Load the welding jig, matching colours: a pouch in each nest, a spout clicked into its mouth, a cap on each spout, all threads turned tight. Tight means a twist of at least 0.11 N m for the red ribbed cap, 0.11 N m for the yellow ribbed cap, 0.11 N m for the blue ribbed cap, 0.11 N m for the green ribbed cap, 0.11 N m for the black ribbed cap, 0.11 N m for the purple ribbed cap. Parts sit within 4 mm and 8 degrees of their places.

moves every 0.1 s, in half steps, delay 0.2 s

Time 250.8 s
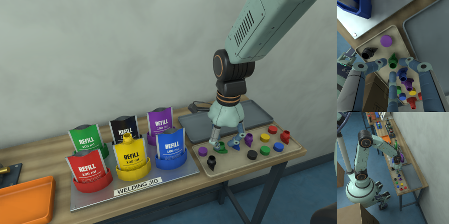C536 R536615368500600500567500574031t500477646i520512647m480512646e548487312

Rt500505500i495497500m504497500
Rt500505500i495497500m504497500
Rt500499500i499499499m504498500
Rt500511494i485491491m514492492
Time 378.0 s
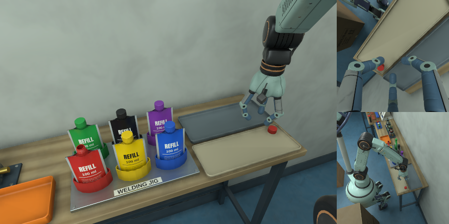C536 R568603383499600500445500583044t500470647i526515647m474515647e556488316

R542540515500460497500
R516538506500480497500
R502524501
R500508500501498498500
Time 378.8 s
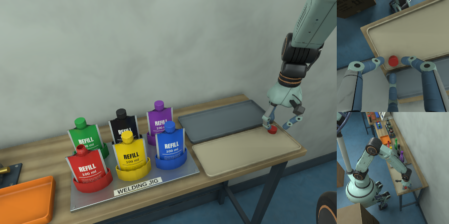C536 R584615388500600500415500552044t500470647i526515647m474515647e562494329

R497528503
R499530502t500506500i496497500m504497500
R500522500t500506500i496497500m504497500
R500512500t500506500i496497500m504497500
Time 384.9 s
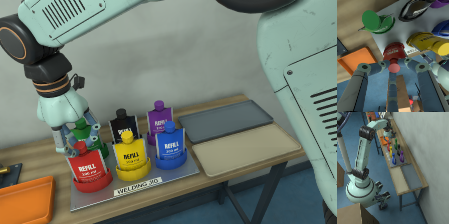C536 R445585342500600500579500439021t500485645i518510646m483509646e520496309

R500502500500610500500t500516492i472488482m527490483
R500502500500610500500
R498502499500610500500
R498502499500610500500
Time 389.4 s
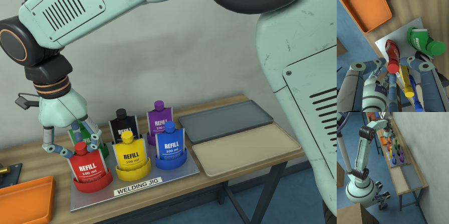C536 R444586342500600500564500577038t500473646i523514646m476514646e520497309

R500500500500504500500
R500500500500506500500t500504500i496498500
R500502500500506500500t500504500i496498500m503498500
R500502500500508500500t500504500i496498500m503498500
R500502500500508500500t500504500i496497500
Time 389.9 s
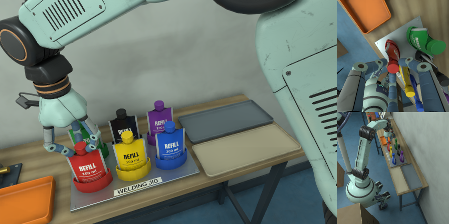C536 R444586342500600500566500575031t500477646i520512646m479512646e520497309

R500502500500508500500t500504500i496497500m503498500
R500502500500510500500t500502500i501500500m499501500
R500502500500516500500t500507497i490495495m510495496
R500502500500524500500t500514492i480489488m519489489
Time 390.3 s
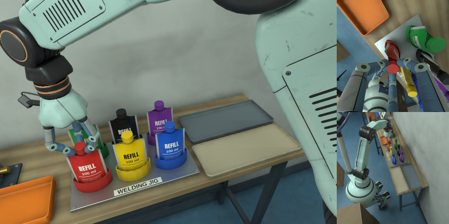C536 R445586342500600500570500571024t500482647i517510647m480511646e520497309

R500502500500532500500t500520489i473485482m526484484
R500500500500536500500i474487483
R500500500500536500500t500518490i474489483
R500500500500536500500i473490483m522483485
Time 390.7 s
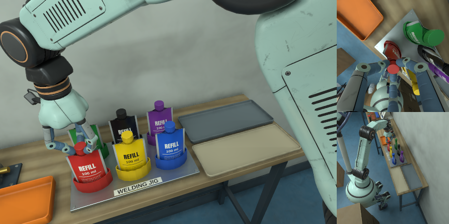C536 R445586342500600500581500558021t500484645i516507646m483512645e520497309

R500500500500536500500
R500500500500526500500
R500500500500516500500i472492483m521481485
R500500500500514500500
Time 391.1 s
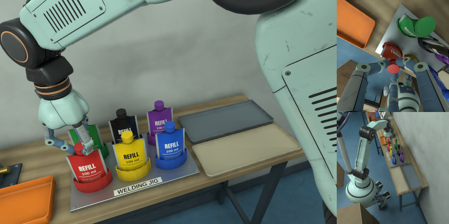C536 R445586342500600500595500532021t500484645i517506646m484513645e520497309

R500500500500514500500
R500500500500496500500i471493483m520480485
hold
hold
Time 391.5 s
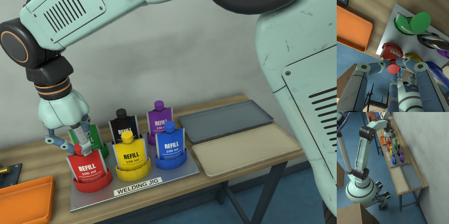C536 R445586342500600500597500523021t500484645i517506646m484513645e520497309

Ri471493483m521480485
hold
Rt500511494i481496491m514488492
R500502500t500502499i497499499m503498499
Rt500498500i501501500m499501500
Rt500496500i503502500m497501500
R500500500t500491500i507505500m493503500
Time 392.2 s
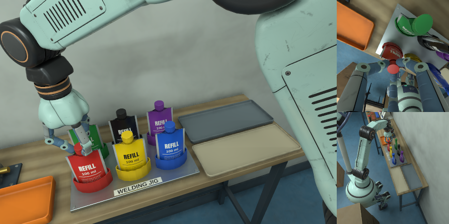C536 R445586342500600500596500528021t500483645i517507646m483512646e520497309

R500498500t500482500i515511500m483508500
R500490500t500485501i512509501m487506501
R500472500m493503501
R500448500m499500500
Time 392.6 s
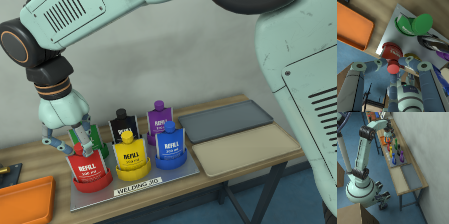C536 R445586342500600500596500528041t500472646i525512646m475516646e520497309

R504426498m500499500
R512412495
R527414487
R537426482
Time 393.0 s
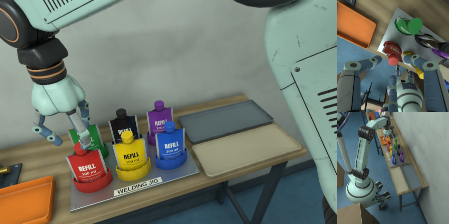C536 R445576341500600500596500528058t500464647i532518647m468519647e522495308

R537450482
R527472487
R512490495
R503496500
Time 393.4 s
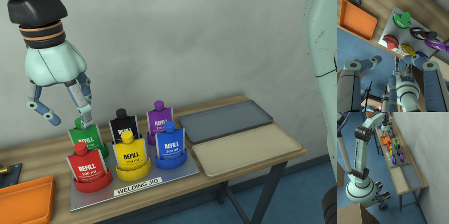C536 R452560338500600500596500528058t500463647i532518647m468519647e531490304

R500500500
hold
hold
hold
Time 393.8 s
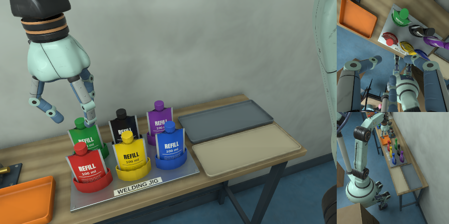C536 R454559337500600500596500528058t500463647i532518647m468519647e533489303

hold
hold
hold
hold
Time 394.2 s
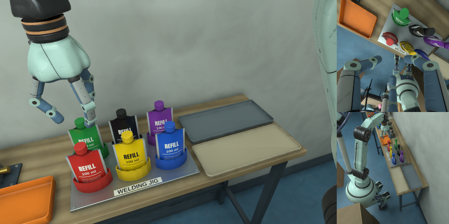C536 R454559337500600500596500528058t500463647i532518647m468519647e533489303

hold
hold
hold
hold
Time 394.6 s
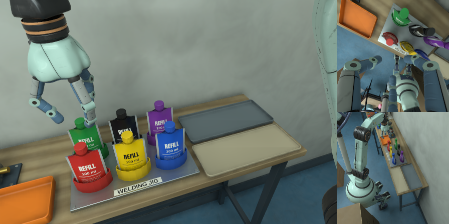C536 R454559337500600500596500528058t500463647i532518647m468519647e533489303

done
